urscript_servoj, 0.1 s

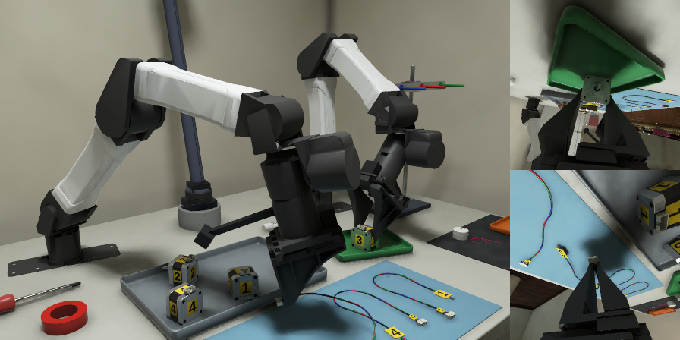R joints 33 45 58 64 82 -32, 460 -36 48, 12 24 -96, -92 40 -2, 8. L joints -6 -6 133 49 49 -84, 302 248 37, 13 -64 -76, 98 18 1, 42. Camera 939 -328 366, -87 44 -23, 45 89 -1
servoj([0.5838, 0.7810, 1.0161, 1.1090, 1.4374, -0.5634]) # right
rq_move(229) # right
servoj([-0.1097, -0.1115, 2.3284, 0.8519, 0.8591, -1.4730]) # left
rq_move(113) # left

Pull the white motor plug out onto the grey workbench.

servoj([0.5980, 0.8603, 0.9532, 1.1389, 1.4702, -0.5544]) # right
rq_move(255) # right
servoj([-0.1123, -0.1109, 2.3292, 0.8512, 0.8552, -1.4728]) # left
rq_move(147) # left
